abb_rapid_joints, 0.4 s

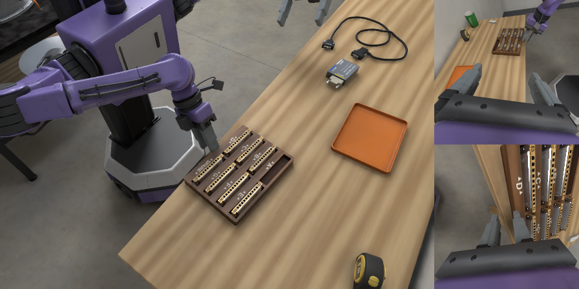R joints 129 46 65 116 65 90 -42, 513 -162 23, 43 -5 -90, 90 -11 43, 28. L joints 132 54 67 80 3 -82 126, 560 186 219, 18 -84 -51, -95 -1 -32, 94. Torso joints 431. Camera 817 -511 638, -37 47 -80, 81 59 -3
T_ROB_R: MoveAbsJ [129.2,46.1,65.3,116.3,64.8,89.9,-42.3], vmax, fine, tool0;
T_ROB_R: g_MoveTo 27.8;
T_ROB_L: MoveAbsJ [131.9,54.2,66.8,80.1,2.7,-82.4,126.0], vmax, fine, tool0;
T_ROB_L: g_MoveTo 94.0;
Set_torso [430.7];

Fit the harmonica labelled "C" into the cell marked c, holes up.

T_ROB_R: MoveAbsJ [125.6,38.2,65.4,104.7,65.8,89.6,-41.0], vmax, fine, tool0;
T_ROB_L: MoveAbsJ [131.7,53.9,66.8,79.7,2.9,-82.5,125.9], vmax, fine, tool0;
